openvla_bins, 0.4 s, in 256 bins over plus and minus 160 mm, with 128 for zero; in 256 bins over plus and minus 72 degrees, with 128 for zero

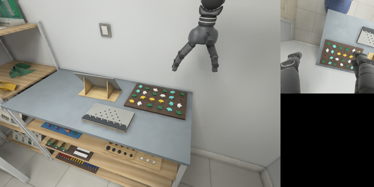R 253 -124 621, 0 78 62, -99 -8 10, 152, tips 0 -92 177, 15 90 178, -15 90 178. Camera 629, 0 -78 -62

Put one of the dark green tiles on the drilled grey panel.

114 125 132 128 126 126 255 128 128 128 128 128 128 128 128 128
